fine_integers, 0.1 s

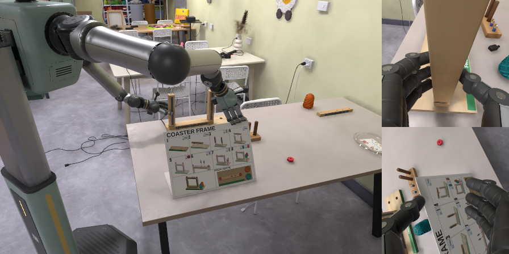R 504 -586 1111, 56 -27 -78, -78 -51 -37, 58, tips 0 -39 145, 23 37 146, 0 37 147, -23 37 147. L 707 -53 889, 72 -55 -42, -61 -80 0, 31, tips 0 25 144, 23 -24 146, 0 -24 147, -23 -24 146. Base. Camera -414 -974 1594, 72 49 -49, 57 -82 1
50443,-58637,111135,-24824,15228,-10066,5766,0,-3868,14495,2303,3667,14641,0,3667,14664,-2303,3653,14654,70726,-5292,88943,22614,-7608,14519,3054,0,2452,14449,2303,-2363,14638,0,-2372,14651,-2303,-2374,14649,0,0,0

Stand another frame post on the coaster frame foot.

50441,-58615,111147,-24824,15225,-10070,5809,0,-3869,14496,2303,3731,14645,0,3612,14666,-2303,3598,14656,70738,-5308,88892,22619,-7610,14538,1570,0,1452,14249,2303,-1863,14538,0,-1772,14550,-2303,-1873,14549,6,6,-5
